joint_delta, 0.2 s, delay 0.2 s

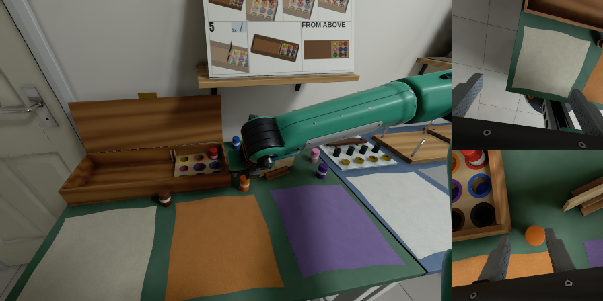R joints 121 41 -114 130 -106 73 -86, 524 -153 89, 51 -2 -86, -5 -100 0, 44. L joints -13 137 36 96 137 -98 30, 481 345 358, 0 0 -100, 0 -100 0, 110. Torso joints 455. Base. Head -12 36. Camera 139 -18 462, 79 -17 -59, -21 -98 0

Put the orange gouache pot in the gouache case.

R451506472498431482516500 L500500500501500500500500 B500500500 E501500
